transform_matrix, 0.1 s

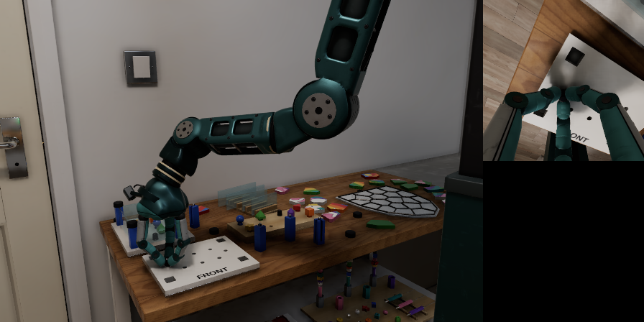R 401 214 36, 0 0 -100, -16 -99 0, 7, tips 0 -13 152, 10 6 152, -10 6 152. Base. Camera -234 516 381, 77 -60 -22, -62 -78 -3
matrix: 0.988 -0.156 -0.004 0.401 -0.156 -0.988 0.001 0.214 -0.004 0.000 -1.000 0.036; gripper: 0.007; thumb: 0.000 -0.013 0.152; index: 0.010 0.006 0.152; middle: -0.010 0.006 0.152
base: 0.000 0.000 0.000

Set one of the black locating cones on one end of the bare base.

matrix: 0.988 -0.155 -0.003 0.401 -0.155 -0.988 0.002 0.215 -0.003 -0.001 -1.000 0.035; gripper: 0.000; thumb: 0.000 -0.005 0.148; index: -0.001 0.000 0.146; middle: 0.001 0.000 0.146
